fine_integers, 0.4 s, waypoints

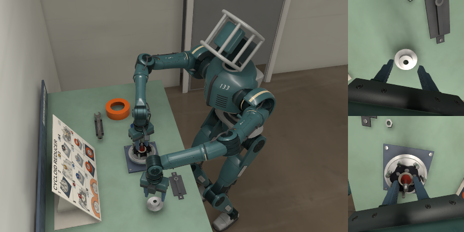R 519 -26 92, 1 0 -100, 100 2 1, 37. L 610 246 81, -1 0 -100, -64 77 1, 62. Base. Camera 1072 1039 1408, -41 -60 -68, -84 55 3
51874,-2621,9220,21968,22392,87,3678,60968,24586,8103,10708,-29461,-44,6241,0,0,0

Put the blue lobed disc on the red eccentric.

50122,-6422,12882,22099,22332,0,8222,60931,24609,8076,10707,-29462,-43,6241,2,5,1
